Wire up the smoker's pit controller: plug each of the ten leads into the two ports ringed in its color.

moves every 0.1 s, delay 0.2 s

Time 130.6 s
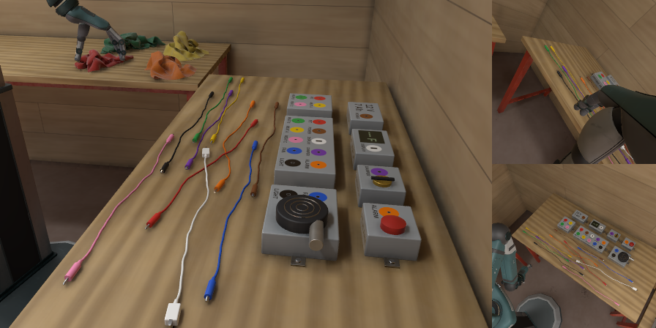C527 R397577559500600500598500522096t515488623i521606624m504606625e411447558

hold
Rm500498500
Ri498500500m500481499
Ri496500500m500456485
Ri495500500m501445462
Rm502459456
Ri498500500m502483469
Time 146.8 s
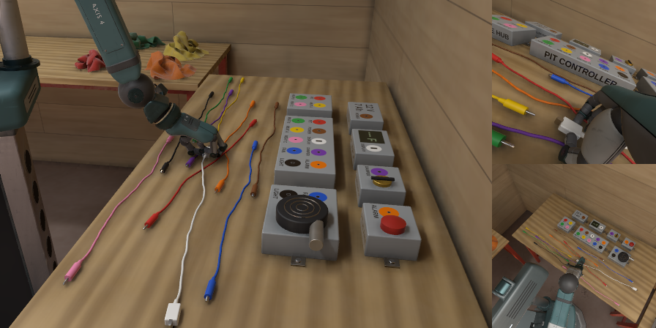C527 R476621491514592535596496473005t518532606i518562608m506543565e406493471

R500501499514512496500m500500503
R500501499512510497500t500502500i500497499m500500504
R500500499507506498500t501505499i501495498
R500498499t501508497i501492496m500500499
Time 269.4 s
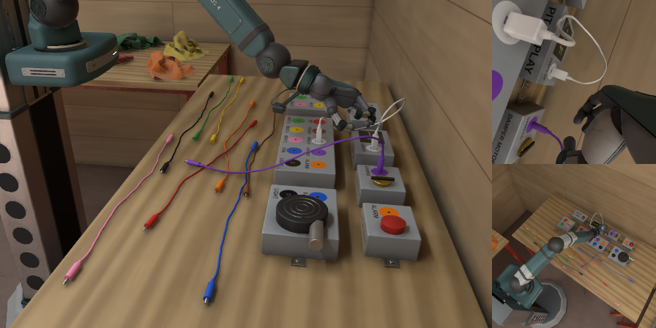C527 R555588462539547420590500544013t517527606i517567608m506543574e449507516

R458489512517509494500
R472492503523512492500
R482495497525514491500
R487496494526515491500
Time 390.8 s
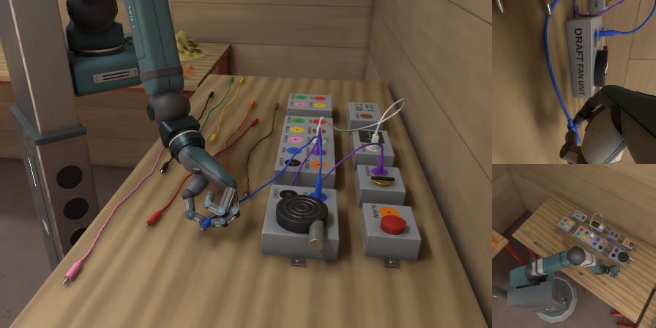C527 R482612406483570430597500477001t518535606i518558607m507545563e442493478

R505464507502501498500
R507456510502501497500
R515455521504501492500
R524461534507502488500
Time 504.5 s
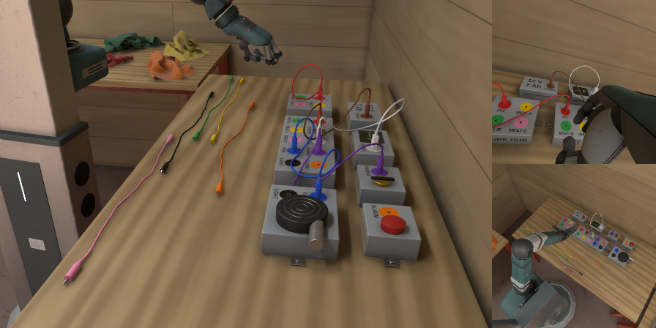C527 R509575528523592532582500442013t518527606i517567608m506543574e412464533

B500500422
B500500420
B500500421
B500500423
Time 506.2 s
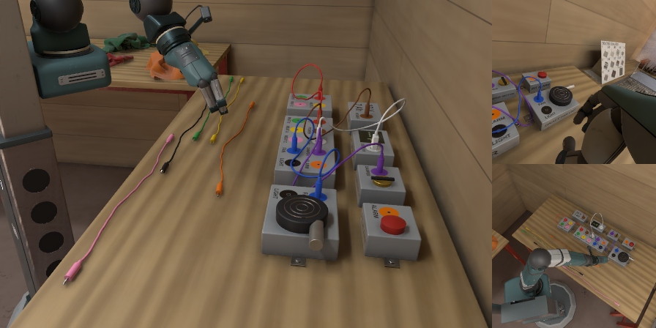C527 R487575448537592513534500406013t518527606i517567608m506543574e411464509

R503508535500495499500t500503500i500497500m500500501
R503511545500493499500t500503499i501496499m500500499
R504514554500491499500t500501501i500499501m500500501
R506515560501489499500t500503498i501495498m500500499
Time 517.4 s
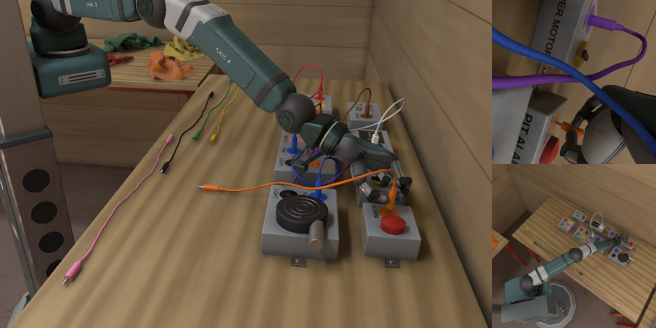C527 R562602411526546415596499529000t518537606i519558607m507545563e456533487

R500502500t501512494i502489494
R500504500t502513493i503488493
R500505500
R499507500i501486492
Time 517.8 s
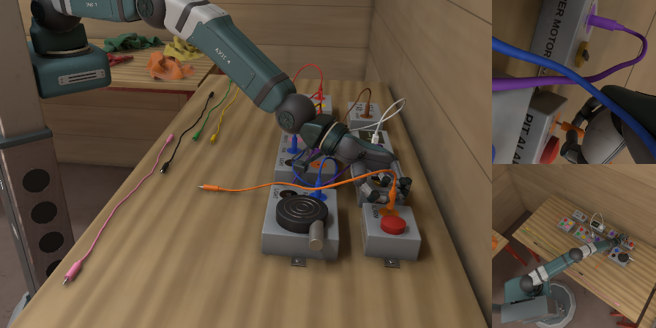C527 R562602411526546415596499529000t518537606i519558607m507545563e456533487

R498507500i494485490m500500499
R498506500
R501504499i503487492
hold
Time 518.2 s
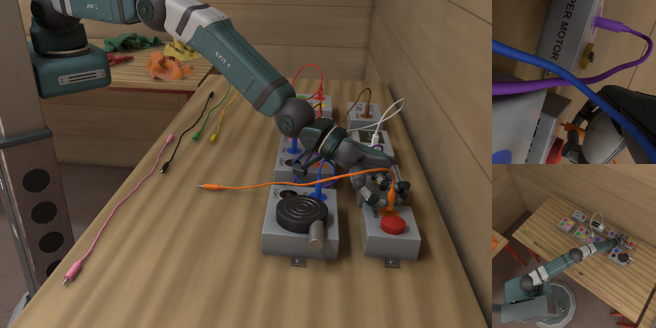C527 R562604411526546415596499529000t517538605i518558608m507545563e456534487

R501503500
R501504502
hold
R500504501
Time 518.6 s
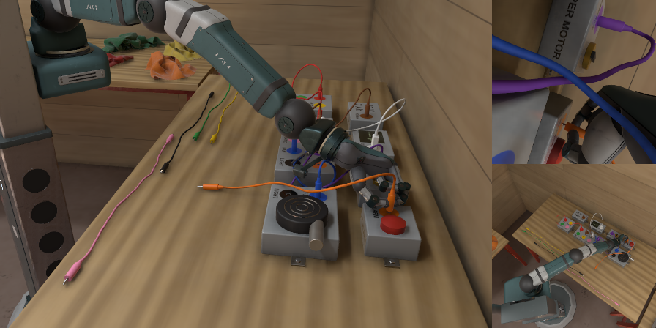C527 R562605411526546415596499529000t517538605i518558608m507545562e456535487

R500504500
hold
hold
hold
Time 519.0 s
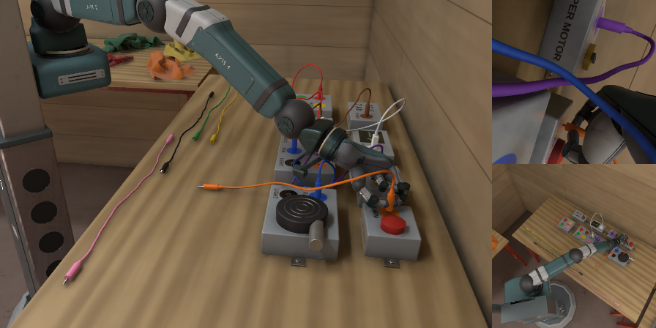C527 R562605411526546415596499529000t516538605i518558608m507545562e456535487

R501502500
R501501500t504509496i502490494
Rt501503499i500496498
R500501501t500499500i500501500
Rt500497501i500503500
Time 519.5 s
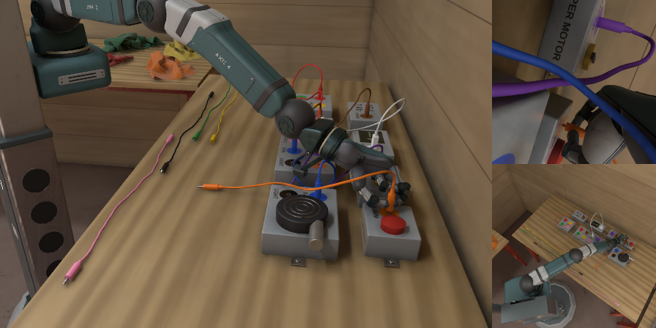C527 R562605411526546415596499529000t517537605i518558608m507545562e456535487

R500500499t500495501i500505500
Rt500493502i499506500m500499505
Rt501494501i499504500m500498507
Rt501497500m500499508
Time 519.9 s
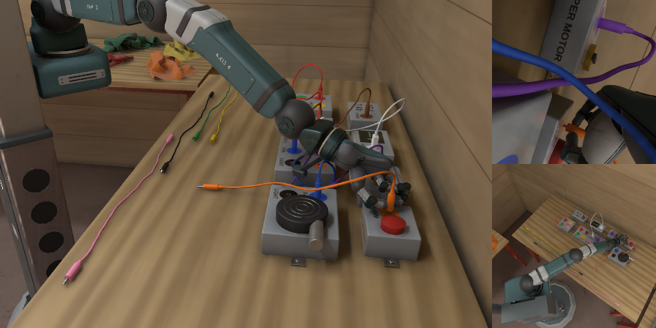C527 R562605411526546415596499529005t516533606i518562608m507545563e456535487

Rm500500506
R500496501m500500505
R500493501m500500502
Rm500500502
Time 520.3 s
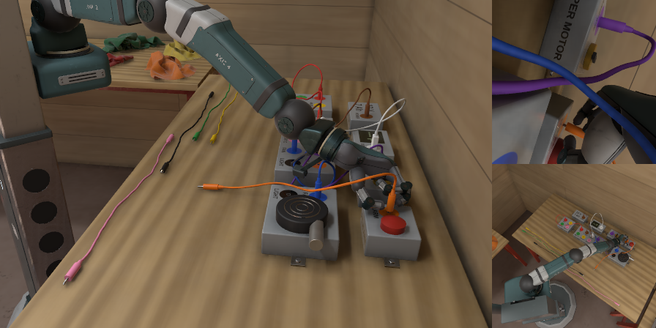C527 R562605411526546415596499529010t517529607i517565608m507543572e456535487

R500499500
hold
hold
R501496500
R502493500
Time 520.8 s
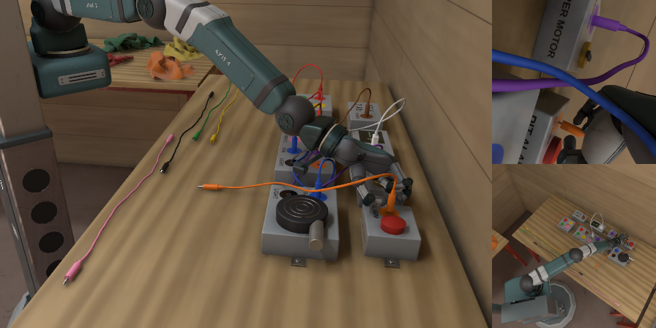C527 R562603411526546415596499529010t517529607i517565608m507543574e456533487

R503489500500500501500
R503488501
R503488501
R502492501
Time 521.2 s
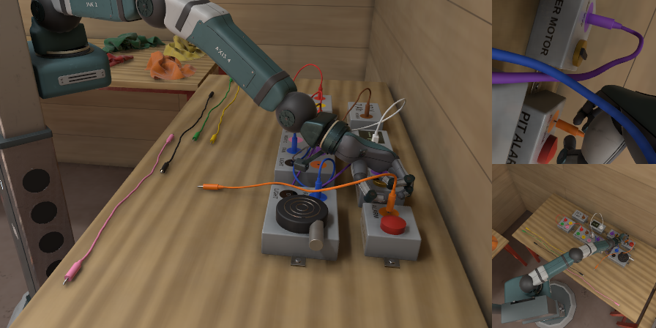C527 R562601411526546415596499529010t517529607i517565608m507543574e456532487

R501496500500500501500
hold
R500499500500500500500
R500500500t501505500i501495500
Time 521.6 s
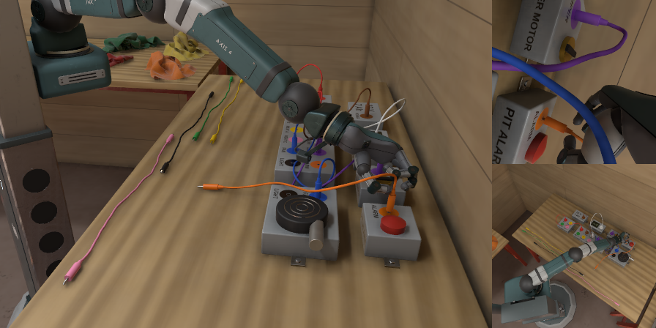C527 R563597411526547415596500530010t517529607i517565608m507543574e456530488

R499500499
Rt500504500i500495500
Ri500495500
Ri501495500
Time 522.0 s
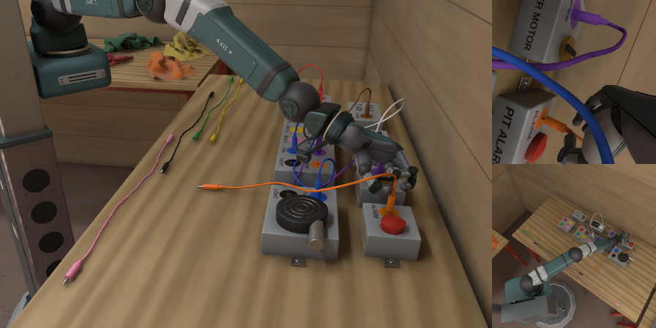C527 R563597411526547415596500530005t518532607i518562608m507543574e456530488

Rt500501500i501495500
Rt500503500i501495500
Rt500503500i500495500
Rt500504500i500495499
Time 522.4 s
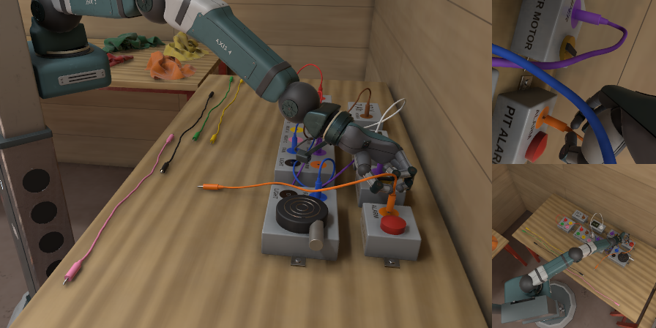C527 R563597411526547415596500529001t518534607i519556608m507543574e456530488

Rt500502498i500497498
Rt501508495i502492495m500500497
Rt502513492i503487491
Rt502514492i503486491m500500497
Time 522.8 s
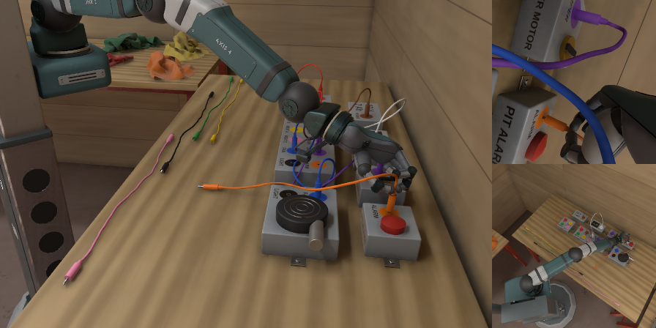C527 R563597411526547415596500529000t517536607i519553609m507543574e456530488

R500502501m500500497
R500504501t502514492m500500497
R500506501t502513493i503488492m500500497
R499507500t502514492m500500497
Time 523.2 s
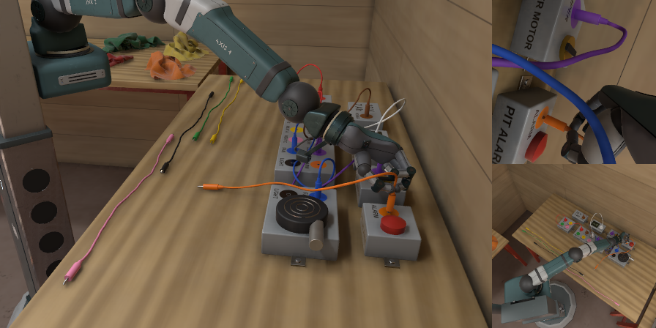C527 R563597411526547415596500529000t517537606i519551607m507543570e456530488

R499508500m500500497
R499509500i503487491m500500497
R500510500m500500497
R500510500
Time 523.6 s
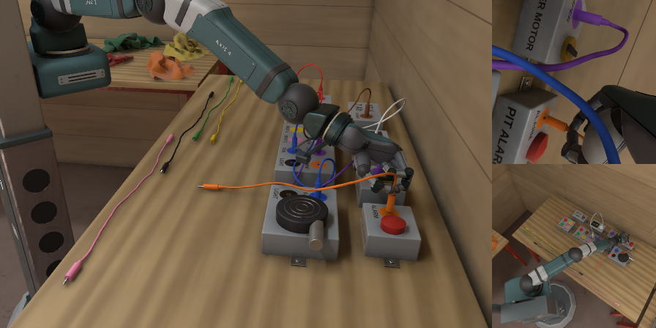C527 R563598411526546415596500529000t517537606i519551607m507544566e456531488

R500511500
R500509500m500501499
R499509500
R499510500
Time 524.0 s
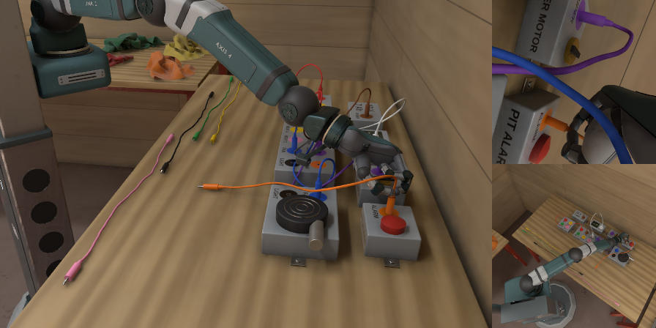C527 R563599411526546415596500529000t517537606i519551607m507544564e456532488

hold
hold
R500506500
R500502500i503487492
R500502500t502509495i502493495m500500502
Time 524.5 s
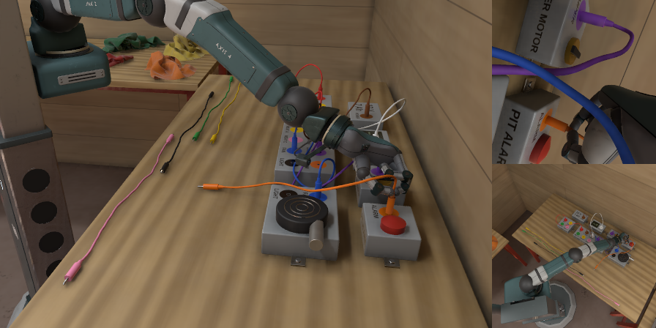C527 R563599411526546415596500529000t517537606i519551607m507545563e456532488

R500502500t501500500i500505499m500499504
Rt500493501i498513500m499499509
Rt500491501i498513500m499499506
Rt501491502i499510501
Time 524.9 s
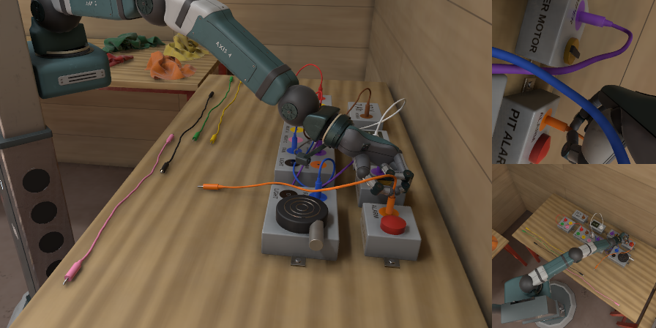C527 R563599411526547415596500529000t517536606i519554607m507544566e456531488

Rt501496500i500503500m500500502
Rt500500499m500500502
Rt500501499i500499500m500500503
R500500499
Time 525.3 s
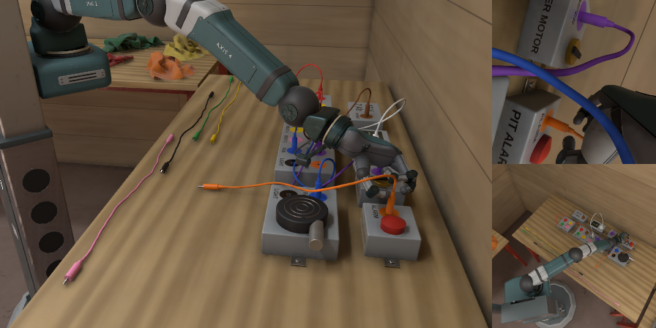C527 R563599411526547415596500530011t518528607i518565607m506543572e456532488

hold
hold
hold
R498496506
R496491512500499500500
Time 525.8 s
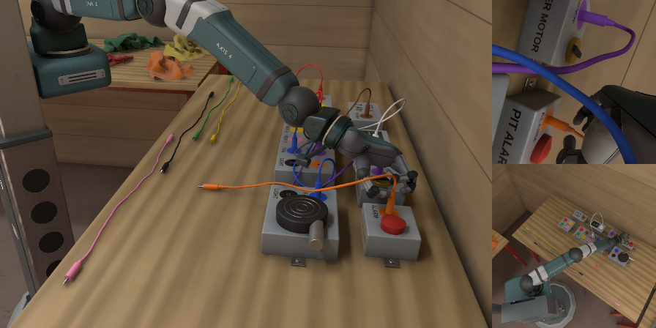C527 R563599411526547415596500529010t518529606i518565608m506543574e456532488

R494483518500499500500
R490478522500498500500
R478477526t500504499i500496499m500501499
R464480530t500501500i500499500m500501500
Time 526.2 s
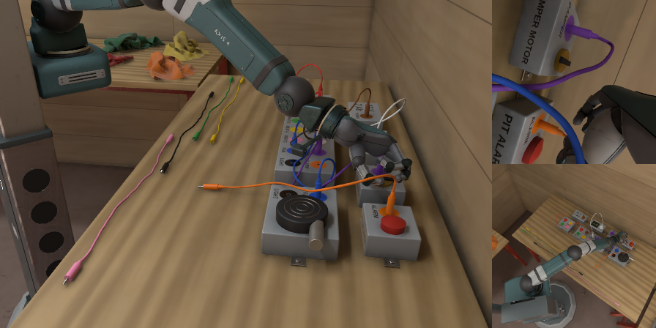C527 R561594417528547416595500531010t518529606i518565608m506543574e455524489

R453483533501500500500t500505498i501495498m500500499
R447486534503501499500t500499500i500500501m500500501
R448492530509504496500t500504499i500495499m500500499
R453499524516508493500t500499501i500502501m500500501
